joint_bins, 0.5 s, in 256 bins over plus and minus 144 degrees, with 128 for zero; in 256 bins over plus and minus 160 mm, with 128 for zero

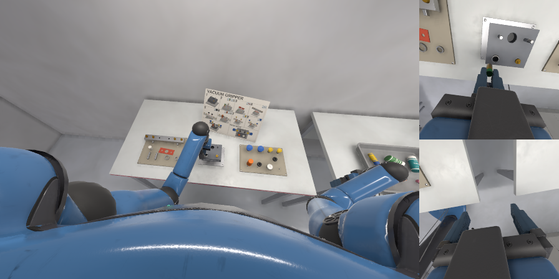R joints 60 27 76 0 -103 -60, 336 -662 150, 0 0 -100, 0 -100 0, 94. L joints -20 8 104 0 -112 16, 452 83 152, 0 0 -100, -6 -100 0, 14. Torso joints 834. Base. Head 6 59. Camera 98 7 894, 51 5 -86, 10 -99 0

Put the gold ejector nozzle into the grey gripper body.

128 128 128 128 128 128 255 127 130 125 128 129 113 1 128 128 128 128 128 128
